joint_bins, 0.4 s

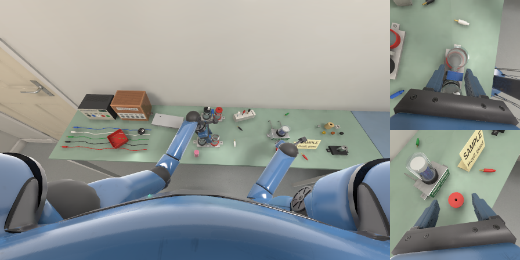R joints 40 -4 106 -8 -64 -167, 424 -535 77, 40 -49 -78, -78 -63 0, 78. L joints -26 16 86 24 -90 118, 488 -86 83, -1 -46 -89, -100 2 0, 48. Torso joints 803. Base. Camera 97 1 832, 51 1 -86, 2 -100 0

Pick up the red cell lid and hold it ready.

129 138 95 127 151 130 211 134 127 153 130 106 136 213 128 128 128 128
